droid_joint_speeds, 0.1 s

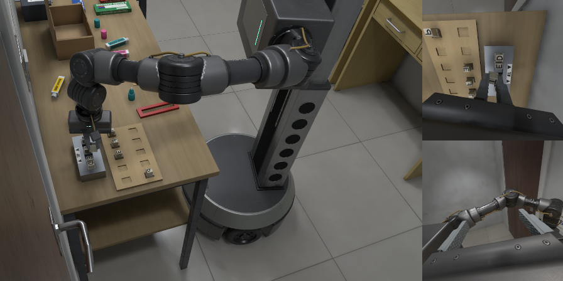R joints 89 20 -37 137 -51 -7 -58, 315 65 495, -4 100 -7, 100 4 6, 110. L joints 104 26 -120 68 -72 20 41, 633 318 89, 0 0 -100, 100 -1 0, 16. Torso joints 653. Base. Camera 535 1114 1070, -20 -62 -76, -98 14 14

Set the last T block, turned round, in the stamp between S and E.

[0.00, 0.00, 0.00, 0.00, 0.00, 0.00, 0.00, 0.00, -0.10, -0.13, 0.02, -0.39, -0.07, 0.08, 0.28, 0.90, 0.000, 0.000, 0.000, 0.00]
